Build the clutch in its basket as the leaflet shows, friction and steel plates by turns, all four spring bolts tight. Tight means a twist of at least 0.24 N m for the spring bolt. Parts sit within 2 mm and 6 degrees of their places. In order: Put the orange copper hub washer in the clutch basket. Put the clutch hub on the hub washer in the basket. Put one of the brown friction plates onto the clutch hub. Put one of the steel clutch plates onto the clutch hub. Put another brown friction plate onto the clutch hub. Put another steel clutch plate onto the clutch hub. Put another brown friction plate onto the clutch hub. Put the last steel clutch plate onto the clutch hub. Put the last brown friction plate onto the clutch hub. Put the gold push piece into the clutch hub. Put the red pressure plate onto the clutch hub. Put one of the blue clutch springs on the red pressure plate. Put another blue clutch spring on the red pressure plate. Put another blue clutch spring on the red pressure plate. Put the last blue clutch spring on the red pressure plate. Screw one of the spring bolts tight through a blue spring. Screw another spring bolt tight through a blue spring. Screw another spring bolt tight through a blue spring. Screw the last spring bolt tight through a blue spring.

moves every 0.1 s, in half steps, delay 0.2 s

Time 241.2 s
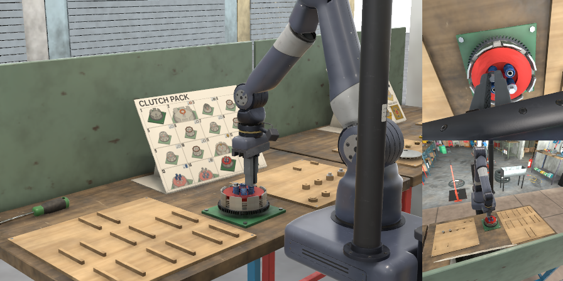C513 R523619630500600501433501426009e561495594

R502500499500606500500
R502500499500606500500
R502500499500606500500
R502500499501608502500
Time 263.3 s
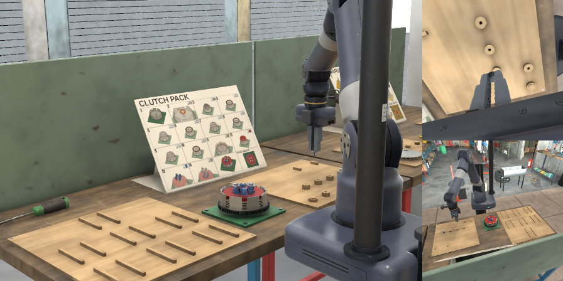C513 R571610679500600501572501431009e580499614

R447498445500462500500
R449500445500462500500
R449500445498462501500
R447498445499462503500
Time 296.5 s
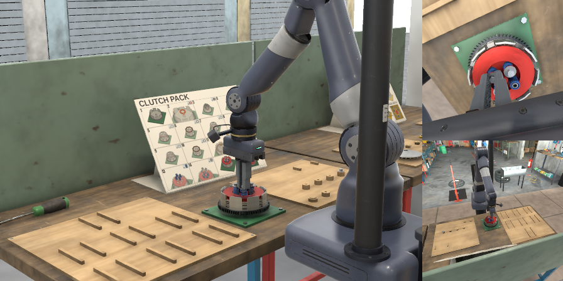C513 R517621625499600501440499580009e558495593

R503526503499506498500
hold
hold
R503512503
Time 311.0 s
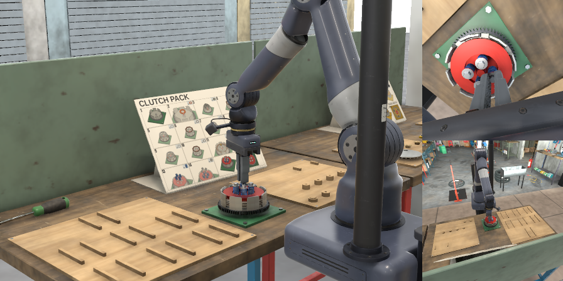C513 R518619635500600500469499595009e558496597

R502498499500602500500
R502498499500568500500
R502498499500530500510
R502498499500508500507
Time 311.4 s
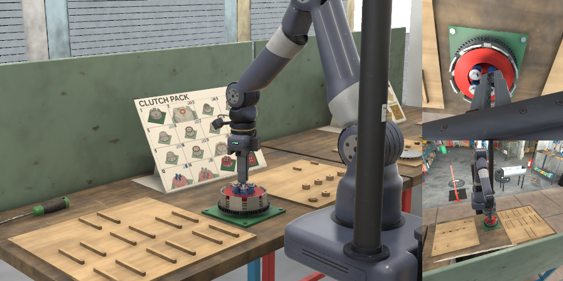C513 R518619635500600501544500590009e558496597

hold
hold
R502500499500492500500
R502500499500456500500
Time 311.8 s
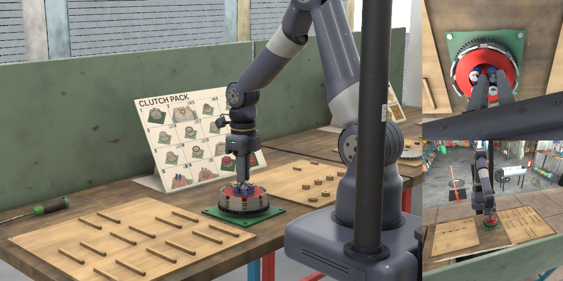C513 R518619635500600501550500587016e558496597

R502500499500416500500
R503500501500396500500
R503500501500394500500
R500498500500394500500
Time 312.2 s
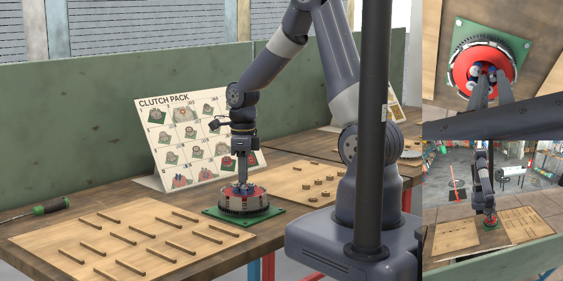C513 R518619635500600501509499600016e558496597

R500498500500392500500
R502498499500392500500
R502500499500394500500
R502500499500394500500
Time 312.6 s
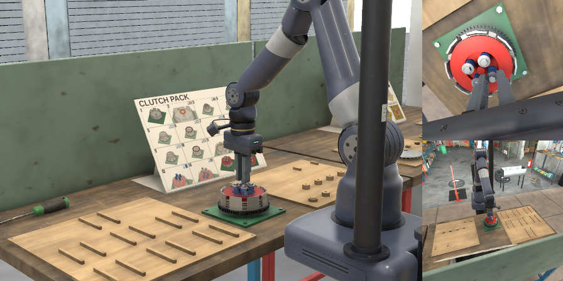C513 R518619635500600501435499576016e558496597

R502500499500392500500
R503498501500392500500
R503498501500394500500
R500498500500392500500
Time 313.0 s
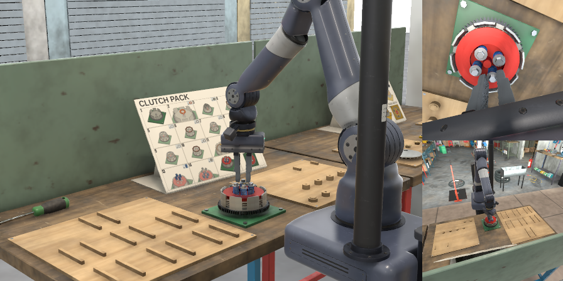C513 R518619635500600501400500505016e558496597

R500500500500392500500
R502500499500392500500
R502500499500392500500
R502498499500392500500
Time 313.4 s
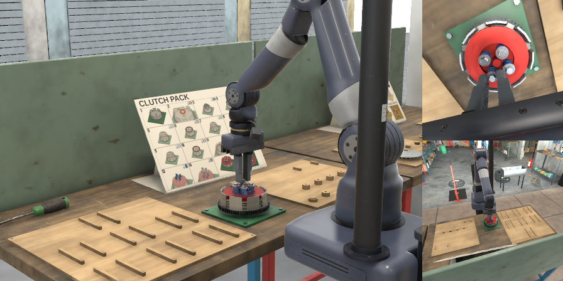C513 R518619635500600501434500425016e558496597

R502498499500394500500
R503498501500394500500
R503500501500392500500
R500500500500392500500
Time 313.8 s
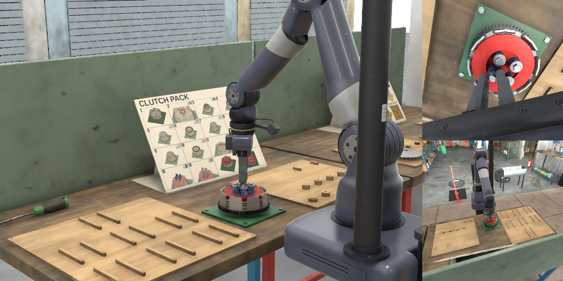C513 R518619635500600500498500400016e558496597

R500500500502392499500
R502500499502392499500
R502498499500392500500
R502498499500394500500
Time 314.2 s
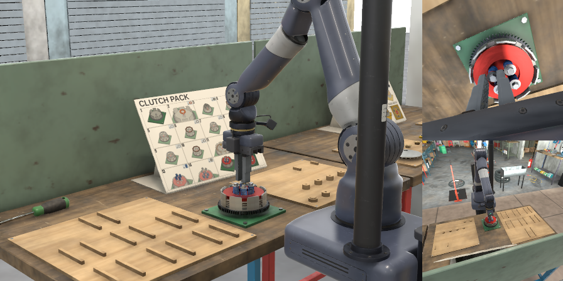C513 R518619635500600501571501430016e558497597

R502500499500402500500
R502500499500438500500
R501498502500478500500
hold
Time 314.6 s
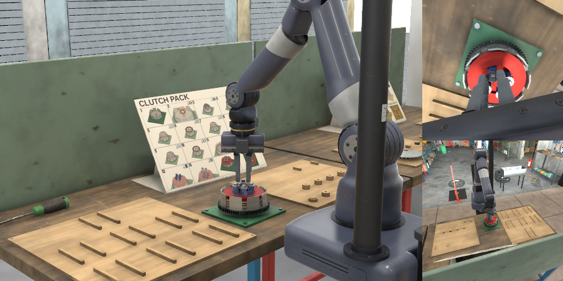C513 R518619635500600501600500496016e558496597

R502500499500500500484
hold
hold
hold
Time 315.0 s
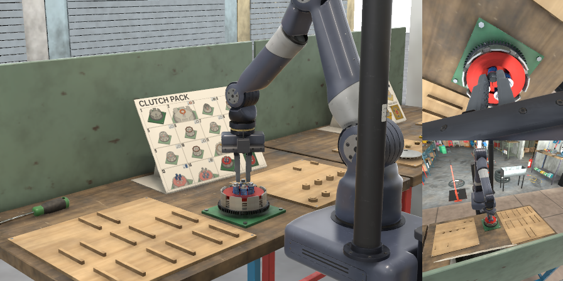C513 R518619635500600501600500501011e558496597

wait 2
R502498499500544500500
R502498499500588500500
R502498499501606502500
R502498499500606500500
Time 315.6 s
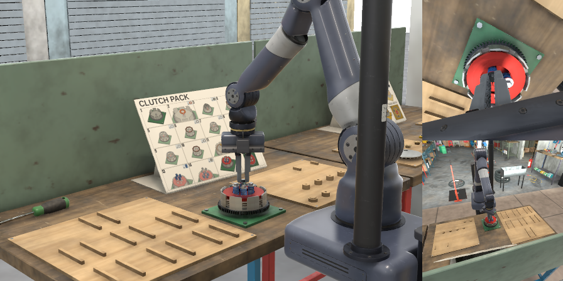C513 R518619635500600501598500478009e558496597

R500498500498608501500
R500498500498608501500
R500498500500606500500
R502498499500606500500
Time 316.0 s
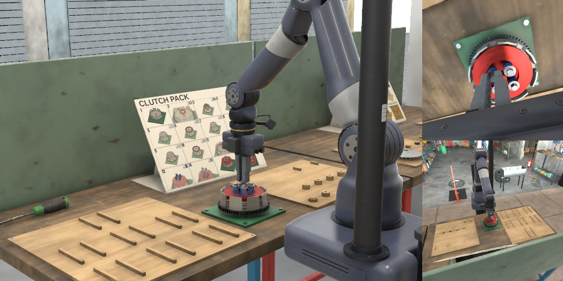C513 R518619635500600501561500421009e558497597

R503498501501606502500
R503498501501608502500
R500498500500606500500
R500498500500606500500
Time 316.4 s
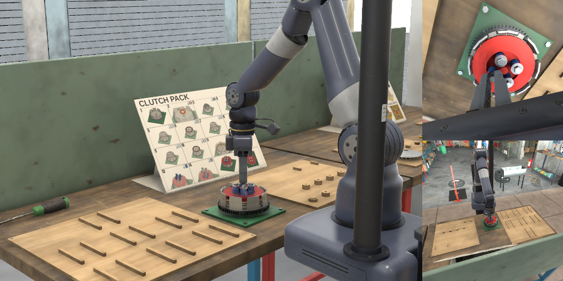C513 R518619635500600501485501401009e558496597

R502498499500608500500
R502498499500606500500
R502498499500606500500
R503498501501606502500
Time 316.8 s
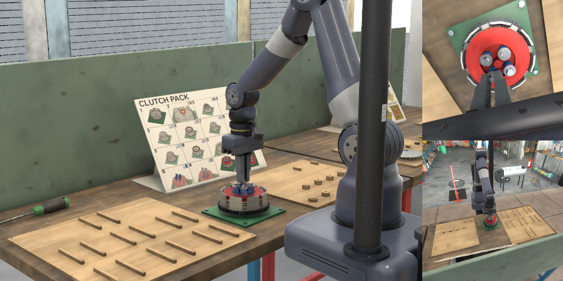C513 R518619635500600501419501442009e558497597

R503498501501606502500
R500498500500608500500
R500498500500606500500
R502498499501606502500
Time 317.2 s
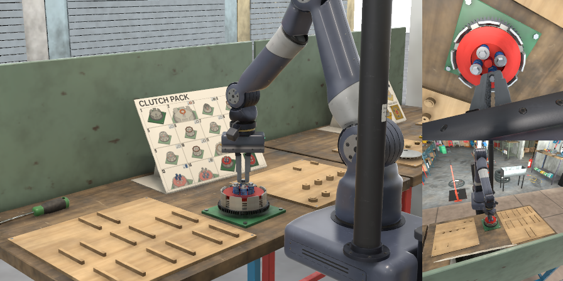C513 R518619635500600501404500527009e558497597

R503498501501606502500
R503498501500608500500
R500498500500606500500
R502498499500606500500
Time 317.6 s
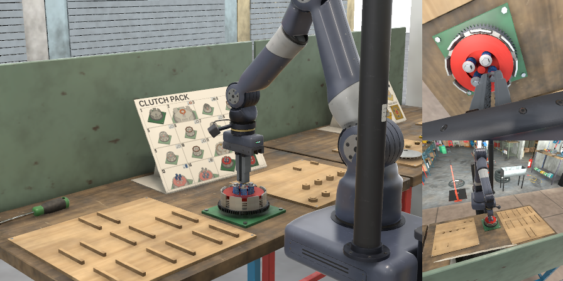C513 R518619635500600501443499582009e558496597

R502498499500606500500
R502498499500600500500
R502498499500566500500
R502498499500528500510
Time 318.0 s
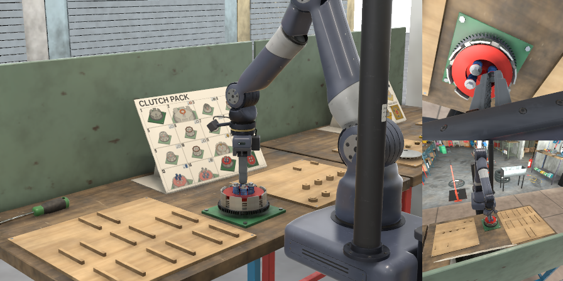C513 R518619635500600501520499598009e558497597

R502498499500508500507
hold
hold
R501500502500492500500
